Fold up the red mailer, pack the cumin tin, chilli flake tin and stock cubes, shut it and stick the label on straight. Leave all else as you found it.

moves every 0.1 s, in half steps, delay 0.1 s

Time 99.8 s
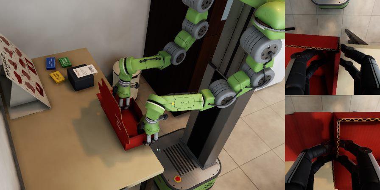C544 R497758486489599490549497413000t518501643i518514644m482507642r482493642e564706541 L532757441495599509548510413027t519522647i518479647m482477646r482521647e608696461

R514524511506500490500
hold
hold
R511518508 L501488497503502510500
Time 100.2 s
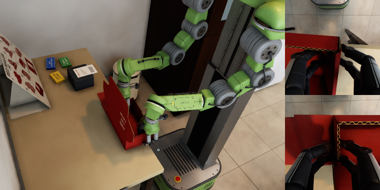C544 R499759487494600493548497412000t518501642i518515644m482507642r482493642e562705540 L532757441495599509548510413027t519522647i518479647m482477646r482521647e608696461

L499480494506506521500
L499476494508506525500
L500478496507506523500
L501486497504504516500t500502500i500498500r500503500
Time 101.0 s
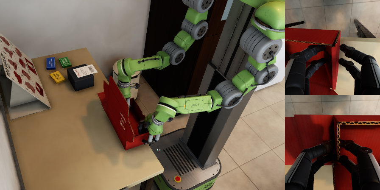C544 R499759487494600493548496412000t518502642i518515644m482507642r482493642e562706540 L531752439477596515541524412031t519523647i518477647m482477646r482523647e616698462

hold
L500502500t500494500m500504501r500495500
L502504499
L502506499t500494500m500505500r500495500
L502508499t500499500m500501500r500495500
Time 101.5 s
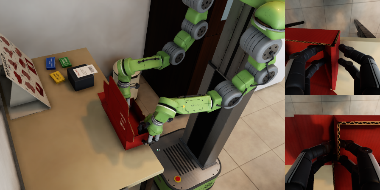C544 R499759487494600493548496412000t518502642i518515644m482507642r482493642e562706540 L531753439477596515541524412027t519519647i518476647m482479647r482520647e616698462

L502510499r500495500
L503510501t500490496i500514495m500515494r500488495
L503510501t500480491i500528488m500529487r500475487
L502510499t500475487i500536482m500537480r500466480
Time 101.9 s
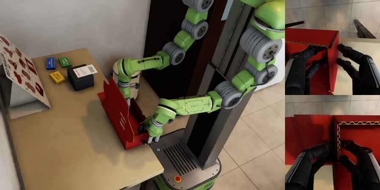C544 R499759487494600493548496412000t518502642i518515644m482507642r482493642e562706540 L532754439477596515541524412022t519516646i518478646m482481647r482516646e616698462

L498508501i500523489m500526486r500472484
L499510503t500483491i500521490
L497516504m500526486r500475486
L497524504
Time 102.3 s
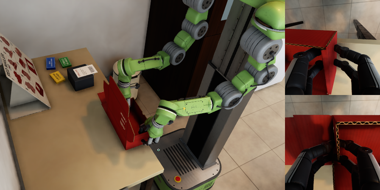C544 R499759487494600493548496412000t518502642i518515644m482507642r482493642e562705540 L532756438477596515540523412004t519508643i518489642m482490643r482509643e616699462

L500528504i500524488m500527485
L500532504
L500534504
L500532504503498496500
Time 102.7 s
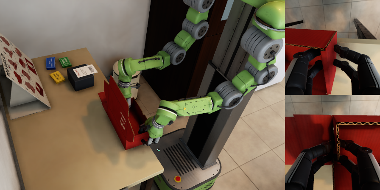C544 R500759487494600493548496412000t518502642i518515644m482507643r482493642e562705540 L532756438476596514540523411003t519508642i518488642m482489643r482508642e616699462

hold
hold
R503514505t501508495i500487495m500492497r500508497 L498530505
R503510505t500503499i500495499m500497499r500503499 L498526505
R503506505t500499500i500501500m500501500r500499500 L498524505
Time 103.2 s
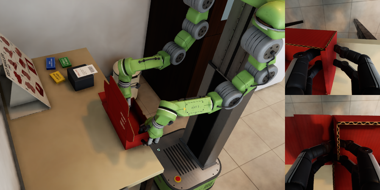C544 R500759488494600493548497412000t518501642i518515644m482507643r482493642e562706540 L532756438476596514540523412003t519508642i518488642m482489643r482508642e616699462

R502502504t500499500m500501500r500499500 L498520505
Rt500498500i500501500m500501500r500498500
R500500500t500498500i500502500m500502500r500498500
Rt500492501i500506500m500507501r500493501
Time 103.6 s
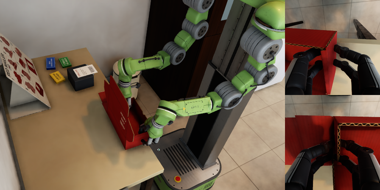C544 R500759488495600494548497412002t517499643i518517645m482509643r482491642e563706540 L532756438476596514540523412003t519508642i518489642m482489643r482508642e616699462

Rt501482502i500511501m500513502r500487503
Rt501482502i500509501m500511502r500487503
R497494499t501488502i500505501m500507502r500492503
R497460499t500494502i500500501m500503502
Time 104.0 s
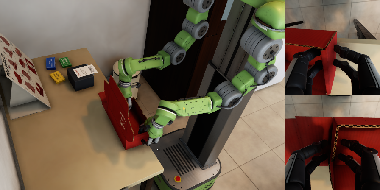C544 R500759488495600494548497412029t518481645i518526646m482520645r482478645e563705540 L532756438476596514540523412003t519508642i518488642m482489643r482508642e616699462

R499422498i500498501m500502501r500500501
R500406491499500498500i500496500
R501410479496500497500i500497500
R506436450489500496500
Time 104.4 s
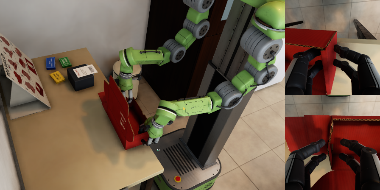C544 R501743487495600493548496412031t518477647i518524646m482522646r482477646e561701539 L532756438476596514541523412003t519508642i518488642m482489643r482508642e616699462

R512462420482500495500
R514478408479500495500e486498471 Le500502500
R517482404478500495500
R517486404478500495500
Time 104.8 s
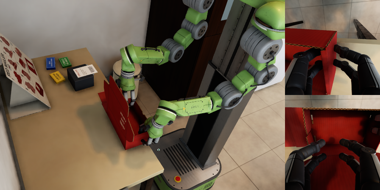C544 R504734470497598480548484414030t518477647i518523646m482523646r482477646e558697534 L532756438476596514541523412003t519508642i518488642m482489643r482508642e616699462

R519490403479500497500
R525506407484500499500
R533524414
R535542422
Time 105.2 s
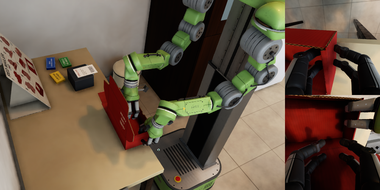C544 R509734449499595469548473416030t518477647i518523646m482523646r482477646e556697527 L532756438476596514541523412003t519508642i518488642m482489643r482508642e616699462

R531548433497500499500
R518534460
hold
R498504501
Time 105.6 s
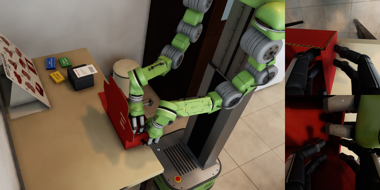C544 R515741438500595468547472417030t518477647i518523646m482523646r482477646e557697520 L532756438476596515541523412003t519508642i518488642m482489643r482508642e616698462

hold
hold
R491508500
R487514500
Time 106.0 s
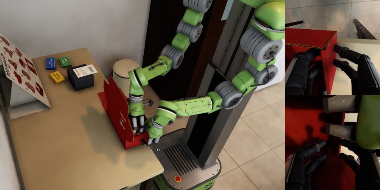C544 R515741438499595468548472417030t518477647i518523646m482523646r482477646e557698521 L532756438476596514541523412003t519508642i518488642m482489643r482508642e616699462

R490516503
R493514504
R496514504
R496514504
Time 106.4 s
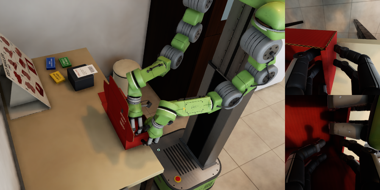C544 R513744438499595468548472417029t518477647i518522646m482523646r482477646e557698521 L532756438476596514541523412003t519508642i518488642m482489643r482508642e616698462

R497512504
Ri500502501
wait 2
R498490501i500503501
R499480498
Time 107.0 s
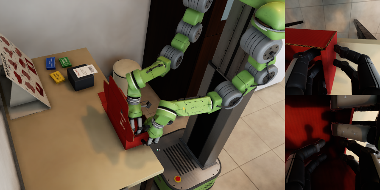C544 R513746439500595467548472417028t518477647i518521646m482523646r482477646e557699522 L532756438476596514541523412003t519508642i518488642m482489643r482508642e616699462

R501480493
R502490490i500499500
R503500492i500499500
R502504495
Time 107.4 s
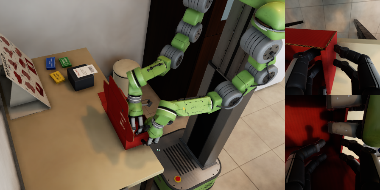C544 R514742438499595468548472417031t518477647i518524647m482523646r482477646e557697521 L532756438476596514541523412003t519508642i518488642m482489643r482508642e616699462

R499504498
R497502499
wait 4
R496502500
R493502499
